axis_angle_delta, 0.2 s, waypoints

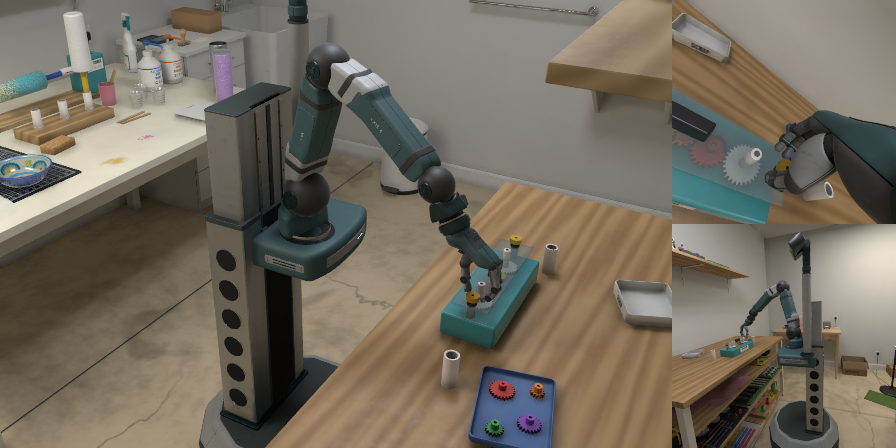R 543 -125 114, 0 0 -100, 96 -28 0, 29, tips 15 24 124, 24 69 126, 7 67 125. Base. Camera 861 -1313 925, -42 77 -48, 88 48 0

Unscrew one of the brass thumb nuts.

position: 0.9 -1.3 0.0; rotation: 0.00 0.00 -1.00 1.0; gripper: 2.8; thumb: 0.0 0.0 0.0; index: 0.0 0.0 0.0; middle: 0.0 -0.1 0.0
base: 0.0 0.0 0.0
